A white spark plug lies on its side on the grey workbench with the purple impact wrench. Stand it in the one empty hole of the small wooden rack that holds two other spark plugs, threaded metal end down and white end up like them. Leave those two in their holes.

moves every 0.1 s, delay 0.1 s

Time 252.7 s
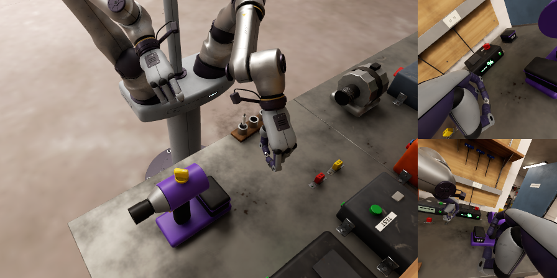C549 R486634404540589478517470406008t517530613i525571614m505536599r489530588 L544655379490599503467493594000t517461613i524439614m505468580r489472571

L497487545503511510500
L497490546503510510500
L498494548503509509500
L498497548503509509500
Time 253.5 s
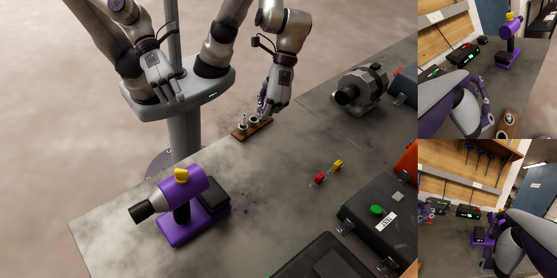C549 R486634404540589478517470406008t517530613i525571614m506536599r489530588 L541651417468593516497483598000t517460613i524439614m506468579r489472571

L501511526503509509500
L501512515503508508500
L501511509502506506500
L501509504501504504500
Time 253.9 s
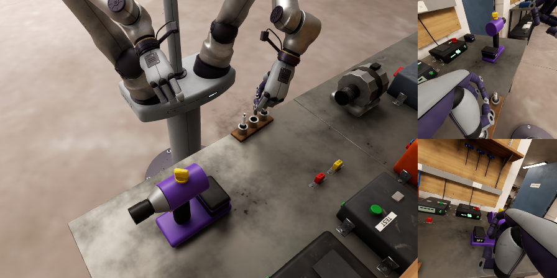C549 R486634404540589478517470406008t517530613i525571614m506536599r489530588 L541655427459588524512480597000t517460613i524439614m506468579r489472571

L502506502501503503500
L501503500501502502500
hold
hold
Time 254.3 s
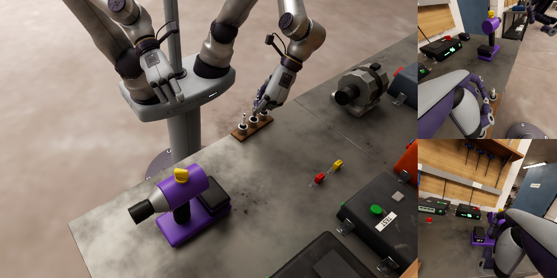C549 R486634404539589478517470406008t517530613i525571614m505536599r489530588 L541657428457586526517479596000t517460613i524439614m506468579r489472571

L500503499500500501500
L500506499499500501500
L500507499
L500507500
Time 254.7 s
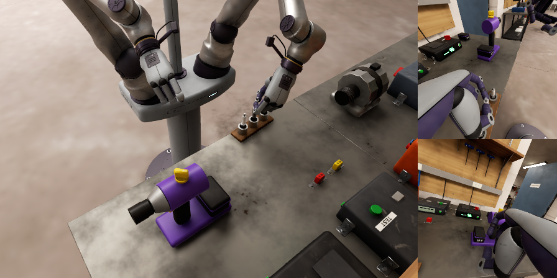C549 R486634404539589478517470406008t517530613i525571614m506536599r489530588 L541660428456586525517480597000t517460613i524439614m505468579r489472571

L500509500
L500510500
L500510500
L500510500
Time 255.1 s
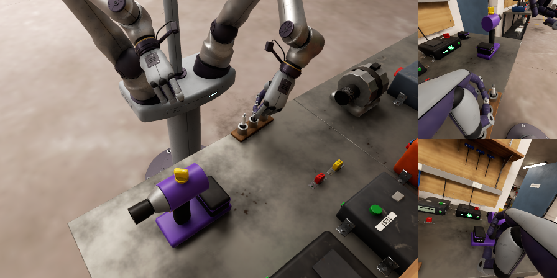C549 R486634404539589478517470406008t517530613i525571614m505536599r489530588 L541664428456586525517480597000t517460613i524439614m505468579r489472571

L500509500
L500508500
L500506500
L500505500
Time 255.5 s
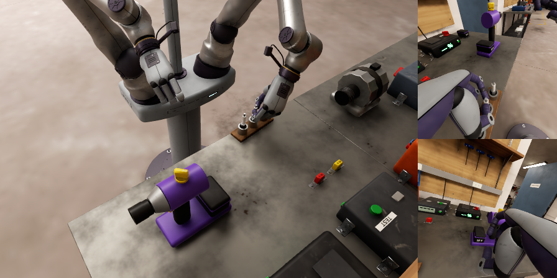C549 R486634404539589478517470406008t517530613i525571614m506536599r489530588 L541667428456586525517480597000t517460613i524439614m506468579r489472571

L500503500
hold
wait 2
Lt500499499i500503498
Lt501500500i500500501
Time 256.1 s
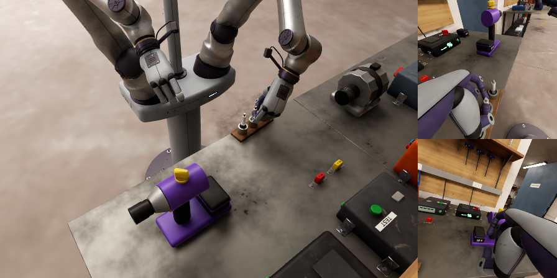C549 R486634404539589478517470406008t517530613i525571614m505536599r489530588 L541668428456586525517480597000t517460613i524439614m505468579r489472571

L500500500t500501500i500499500
Lt500502501i500498500
Lt500503501i500498499
Lt500503500i500497499
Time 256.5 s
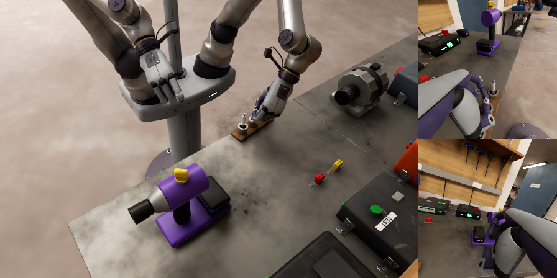C549 R486634404539589478517470406008t517530613i525571614m506536599r489530588 L541668428456586525517480597000t517463614i524437615m506468579r489472571

Lt500506500i501494499m500499508r500500507
Lt500503500m500498512r500499510
Lt500502499i500497500m500498513r500498510
Lm500497510r500498510
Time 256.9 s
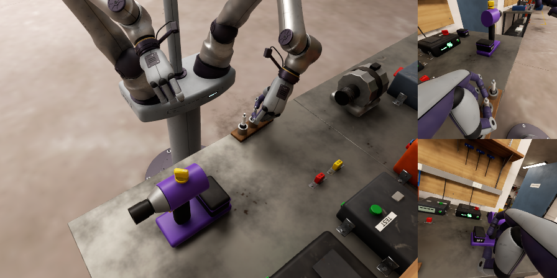C549 R486634404539589478517470406008t517530613i525571614m506536599r489530588 L541668428456586525517480597001t517467613i525431614m506467590r489471580

Lm500497507r500498507
Lm500498505r500499505
hold
hold
L500495500
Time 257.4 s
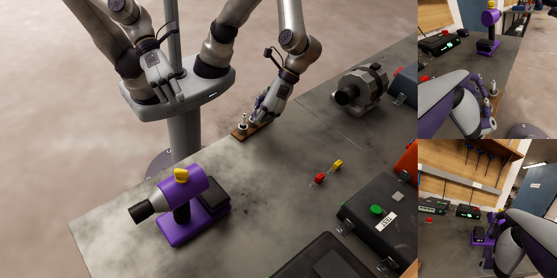C549 R486634404539589478517470406008t517530613i525571614m505536599r489530588 L541668428456586525517480597003t517467612i525431614m506464598r489470588

L500489500
L501483501
L501479501
L503471502
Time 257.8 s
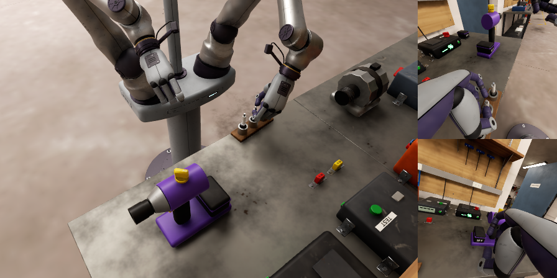C549 R486634404539589478517470406008t517530613i525571614m506536599r489530588 L541663428456586525517480597003t517467612i525431614m506464598r489470588

L506465504
L510464507
L513466508
L517469511
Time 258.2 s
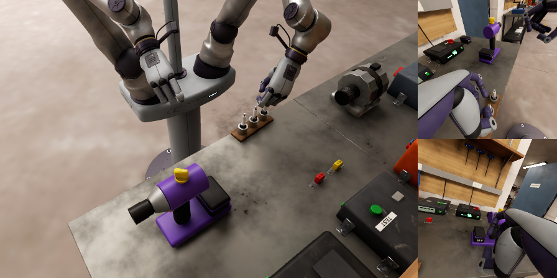C549 R486634404539589478517470406008t517530613i525571614m505536599r489530588 L544648430456586525517481597003t517467612i525431614m506464598r489470588

L519473513
L518480513
L515488510
L508495505
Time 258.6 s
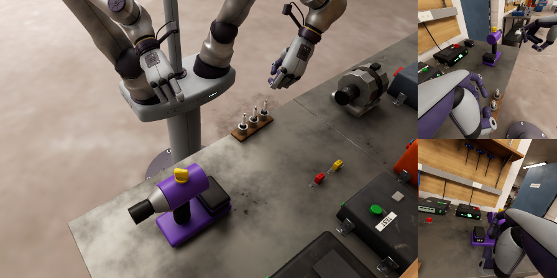C549 R486634404540589478517470406008t517530613i525571614m506536599r489530588 L552638435456586525517481597003t517467612i525431614m505464598r489470588

hold
L500500500
hold
hold
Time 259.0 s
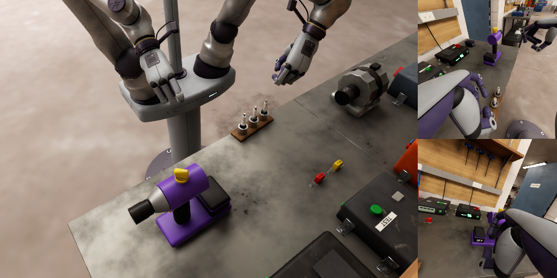C549 R486634404539589478517470406008t517530613i525571614m505536599r489530588 L553637436456586525517481597003t517467612i525431614m506464598r489470588

hold
hold
hold
hold
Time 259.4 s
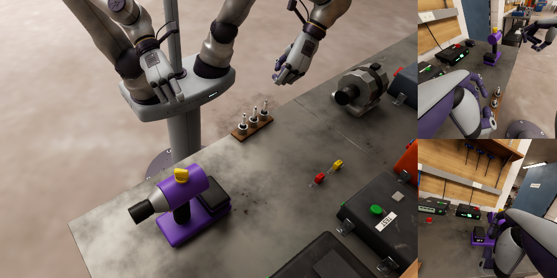C549 R486634404539589478517470406008t517530613i525571614m505536599r489530588 L553637436456586525517480597003t517467612i525431614m505464598r489470588

hold
hold
hold
hold
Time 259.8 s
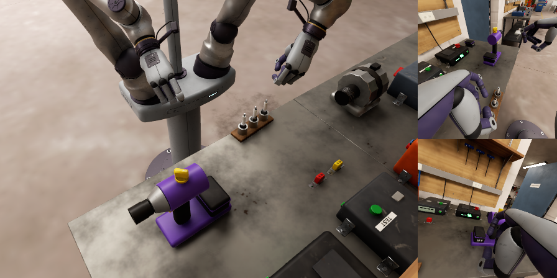C549 R486634404539589478517470406008t517530613i525571614m505536599r489530588 L553637436456586525517480597003t517467612i525431614m505464598r489470588

done
